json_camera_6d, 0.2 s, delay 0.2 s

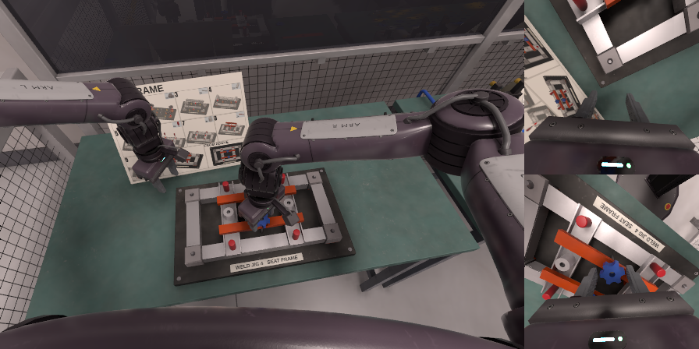R -1 116 665, -1 56 83, -68 61 -41, 53. L -268 16 722, 0 56 83, -37 77 -52, 53. Base. Head 3 56. Camera 708, 0 -56 -83
{"right": {"position": [-0.001, 0.116, 0.665], "rotation": [0.735, 0.565, -0.374, -0.678, 0.608, -0.414], "gripper": 0.053}, "left": {"position": [-0.268, 0.016, 0.722], "rotation": [0.928, 0.307, -0.210, -0.372, 0.767, -0.523], "gripper": 0.053}, "base": [0.000, 0.000, 0.000], "head": [0.045, 0.971]}

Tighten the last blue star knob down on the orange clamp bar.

{"right": {"position": [-0.001, 0.113, 0.661], "rotation": [0.732, 0.569, -0.375, -0.681, 0.603, -0.415], "gripper": 0.053}, "left": {"position": [-0.267, 0.018, 0.719], "rotation": [0.935, 0.293, -0.202, -0.356, 0.772, -0.527], "gripper": 0.080}, "base": [0.000, 0.000, 0.000], "head": [0.044, 0.971]}
